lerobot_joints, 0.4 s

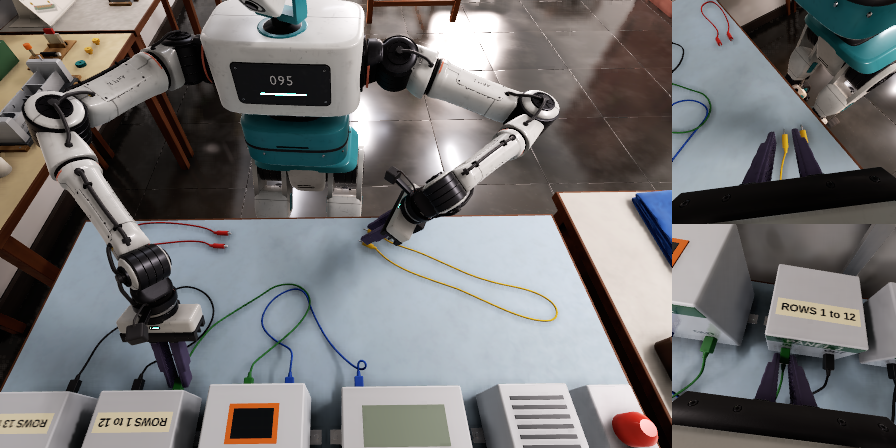R joints 100 25 -120 76 81 -48 54, 671 -160 830, 49 4 -87, 8 -100 0, 16. L joints 58 73 -66 121 107 -78 -69, 315 207 841, -19 -46 -87, -92 39 0, 30. Torso joints 299. Base. Camera 781 160 1544, -57 -5 -82, -7 100 -1
{"right_j1.pos": 99.9, "right_j2.pos": 24.7, "right_j3.pos": -120.1, "right_j4.pos": 75.5, "right_j5.pos": 81.0, "right_j6.pos": -47.9, "right_j7.pos": 54.4, "right_grip.pos": 12, "left_j1.pos": 58.3, "left_j2.pos": 72.7, "left_j3.pos": -66.0, "left_j4.pos": 121.4, "left_j5.pos": 106.9, "left_j6.pos": -77.5, "left_j7.pos": -69.3, "left_grip.pos": 23, "t1.pos": 298.6, "forward.pos": 0.0, "left.pos": 0.0, "turn_left.pos": 0.0}

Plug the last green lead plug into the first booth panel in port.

{"right_j1.pos": 99.8, "right_j2.pos": 24.7, "right_j3.pos": -120.0, "right_j4.pos": 75.6, "right_j5.pos": 80.1, "right_j6.pos": -47.4, "right_j7.pos": 55.0, "right_grip.pos": 0, "left_j1.pos": 58.2, "left_j2.pos": 72.5, "left_j3.pos": -66.0, "left_j4.pos": 121.2, "left_j5.pos": 106.9, "left_j6.pos": -77.6, "left_j7.pos": -69.3, "left_grip.pos": 23, "t1.pos": 298.5, "forward.pos": 0.0, "left.pos": 0.0, "turn_left.pos": 0.0}
